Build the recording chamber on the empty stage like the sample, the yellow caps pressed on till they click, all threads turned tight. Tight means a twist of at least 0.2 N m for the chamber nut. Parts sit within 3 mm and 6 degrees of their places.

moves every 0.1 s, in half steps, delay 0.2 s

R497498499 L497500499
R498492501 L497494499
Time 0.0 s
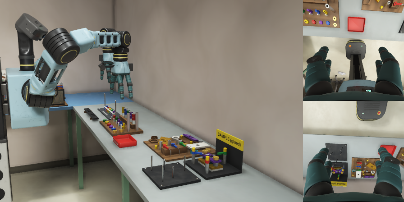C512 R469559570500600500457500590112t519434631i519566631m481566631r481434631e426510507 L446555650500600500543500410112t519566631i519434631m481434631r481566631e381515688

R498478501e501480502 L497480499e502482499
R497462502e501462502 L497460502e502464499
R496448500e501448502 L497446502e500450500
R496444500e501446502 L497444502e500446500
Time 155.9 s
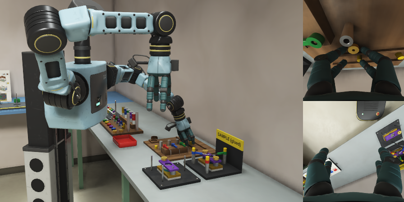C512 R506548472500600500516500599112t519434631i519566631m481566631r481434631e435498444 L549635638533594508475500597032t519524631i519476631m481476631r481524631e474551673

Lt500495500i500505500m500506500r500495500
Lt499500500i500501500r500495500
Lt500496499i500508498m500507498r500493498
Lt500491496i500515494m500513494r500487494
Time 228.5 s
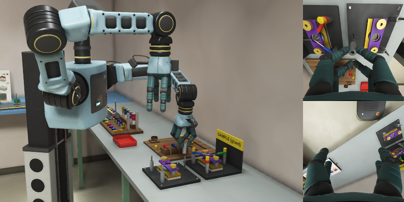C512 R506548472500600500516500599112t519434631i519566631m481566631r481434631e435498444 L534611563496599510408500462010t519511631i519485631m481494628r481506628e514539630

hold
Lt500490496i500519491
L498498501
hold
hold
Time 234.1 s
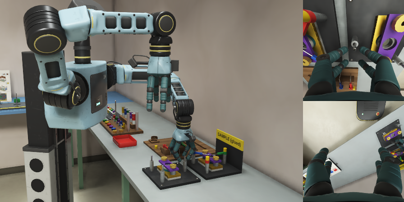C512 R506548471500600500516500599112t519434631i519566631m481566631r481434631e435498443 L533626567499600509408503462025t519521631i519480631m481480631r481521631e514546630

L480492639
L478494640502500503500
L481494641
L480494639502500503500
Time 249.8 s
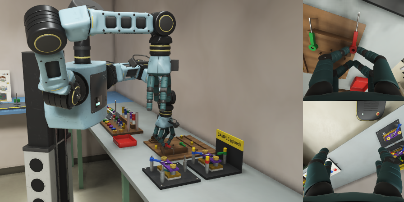C512 R506548472500600500516500599112t519434631i519566631m481566631r481434631e435498444 L515624604493599508426501433012t519513630i519485631m481494628r481505628e489544665

L489480369499396498500
L489480369499396498500
L489480369498396501500
L489480369498396501500
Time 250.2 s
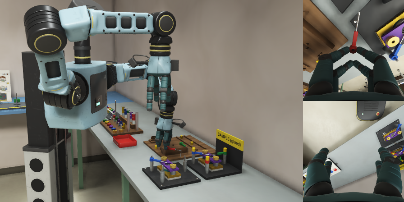C512 R506548472500600500516500599112t519434631i519566631m481566631r481434631e435498444 L514621582490599503475501403012t519513630i519485631m481494628r481505628e502543652

L489478369497396499500e543498401
L488478367497394499500e537496395
L488478367497394499500e530494395
L491480371497396499500
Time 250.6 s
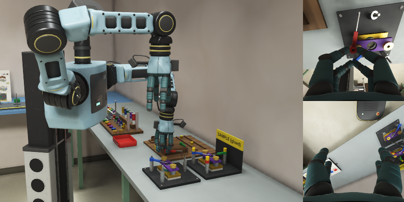C512 R506548472500600500516500599112t519434631i519566631m481566631r481434631e435498444 L512618561490599498534501406012t519513630i519485631m481494628r481505628e512543635

L492484379497406499500
L492490396497418499500
L494504428497442499500
L496514457497464499500
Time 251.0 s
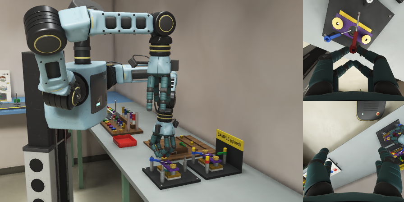C512 R506548472500600500516500599112t519434631i519566631m481566631r481434631e435498444 L511615539494600493581501441012t519513630i519485631m481494628r481505628e516542617

L499516484
hold
hold
L498500501
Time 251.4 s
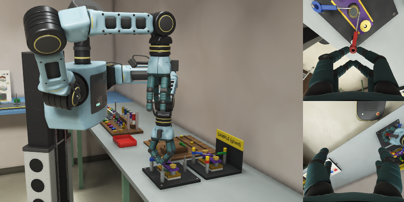C512 R506548471500600500516500599112t519434631i519566631m481566631r481434631e435498444 L510616529496599491594501465012t519513630i519485631m481494628r481505628e517544608

hold
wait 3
L499498506
hold
hold
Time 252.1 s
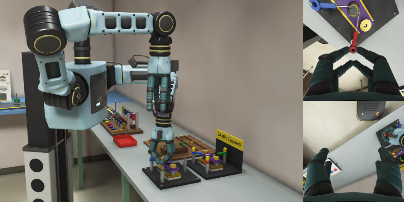C512 R506548472500600500516500599112t519434631i519566631m481566631r481434631e435499444 L510617528496599490594500465012t519513630i519485631m481494628r481505628e517544608

hold
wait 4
L501502502504486500500
L503504501506476498500
L504508500506472498500
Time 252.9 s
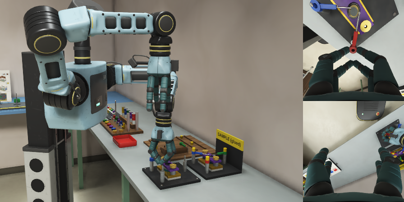C512 R506548472500600500516500599112t519434631i519566631m481566631r481434631e435499444 L510617529496599490594500465012t519513630i519485631m481494628r481505628e517544609

L503512501504480500500
L500510500504488500500
hold
hold
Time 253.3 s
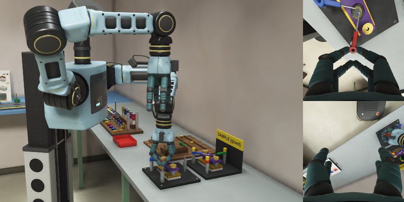C512 R506548471500600500516500599112t519434631i519566631m481566631r481434631e435499444 L511618529498600493598501478012t519513630i519485631m481494628r481505628e517544607

hold
L498502504
L498506504497500499500
L498512504
L499516503
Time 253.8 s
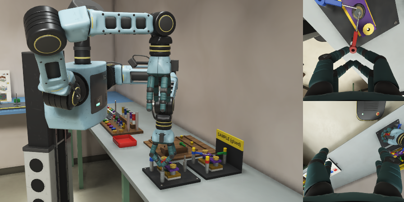C512 R506548472500600500516500599112t519434631i519566631m481566631r481434631e435498444 L511619528498600494598501480012t519513630i519485631m481494628r481505628e517544606

L499522503
L498526501
L498526501
L499520503
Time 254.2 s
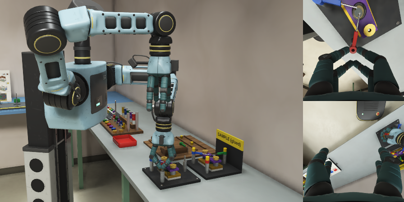C512 R506548472500600500516500599112t519434631i519566631m481566631r481434631e435498444 L511621529498600493598501480012t519513630i519485631m481494628r481505628e517546606

L499512503
hold
hold
hold
